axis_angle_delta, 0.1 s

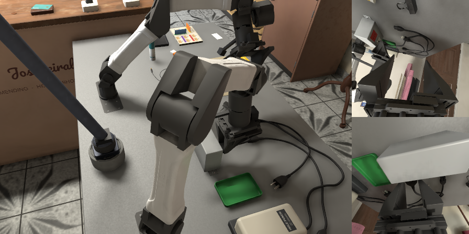R 315 -126 59, 12 -3 -99, 8 100 -2, 32. L 479 57 137, -11 -73 -68, 99 -5 -10, 75. Camera 4 -548 659, 26 67 -69, 93 -36 0

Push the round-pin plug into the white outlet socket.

right position: -0.3 0.0 0.0; rotation: -0.04 0.85 0.53 0.4; gripper: 2.7
left position: 0.0 0.0 0.0; rotation: 0.31 0.59 0.75 0.1
